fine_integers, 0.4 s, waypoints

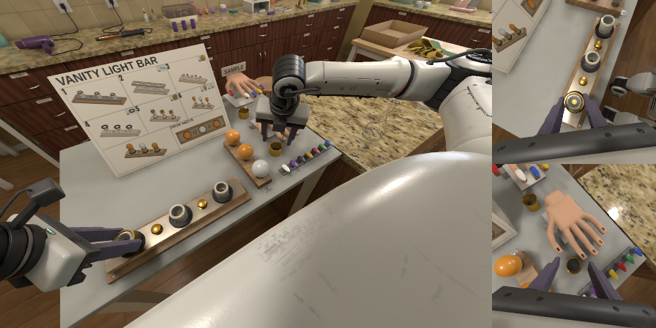R 443 -357 922, 23 -24 -94, -72 -70 0, 70. L 368 126 926, 20 -30 -93, -85 -53 -1, 44. Base. Head -32 52. Camera 134 -40 1332, 53 -33 -78, -53 -85 0
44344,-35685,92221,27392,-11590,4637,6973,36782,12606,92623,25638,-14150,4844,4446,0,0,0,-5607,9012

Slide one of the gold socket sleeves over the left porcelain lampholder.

44343,-35683,92224,27391,-11590,4636,6973,36765,12630,92595,25653,-14158,4823,5746,-6,0,-1,-5605,9011
